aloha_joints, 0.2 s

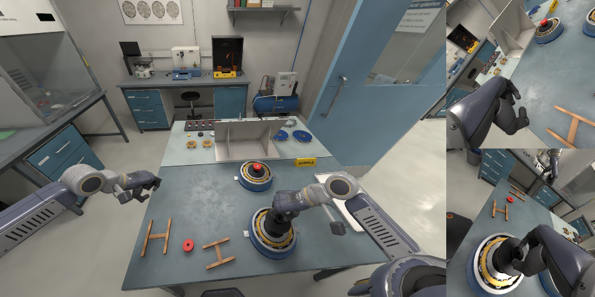R joints 90 56 -90 114 89 -81 -54, 344 -230 138, 1 0 -100, 26 97 0, 15, tips 15 26 124, 15 68 125, 7 45 63, -10 43 56, -22 42 51. L joints 77 79 -94 108 81 -53 -4, 457 246 170, -1 0 -100, -82 57 0, 9, tips 18 -30 107, 18 -64 108, 6 -43 74, -10 -40 66, -21 -39 60. Torso joints 662. Base. Camera 116 -7 682, 75 -6 -65, -8 -100 0
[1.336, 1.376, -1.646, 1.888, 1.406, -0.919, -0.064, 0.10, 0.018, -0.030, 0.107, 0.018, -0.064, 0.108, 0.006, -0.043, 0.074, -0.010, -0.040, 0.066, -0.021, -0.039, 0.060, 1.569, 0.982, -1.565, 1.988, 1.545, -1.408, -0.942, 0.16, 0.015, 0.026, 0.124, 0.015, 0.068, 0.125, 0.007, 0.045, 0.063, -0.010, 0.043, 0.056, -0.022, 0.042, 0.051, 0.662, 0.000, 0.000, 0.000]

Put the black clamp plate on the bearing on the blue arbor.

[1.337, 1.375, -1.647, 1.889, 1.404, -0.918, -0.064, 0.10, 0.018, -0.030, 0.107, 0.018, -0.065, 0.108, 0.006, -0.043, 0.074, -0.010, -0.040, 0.066, -0.022, -0.039, 0.059, 1.569, 0.979, -1.573, 1.983, 1.538, -1.405, -0.946, 0.00, 0.017, 0.048, 0.118, 0.018, 0.046, 0.118, 0.007, 0.045, 0.063, -0.010, 0.043, 0.056, -0.022, 0.042, 0.050, 0.663, 0.000, 0.000, 0.000]
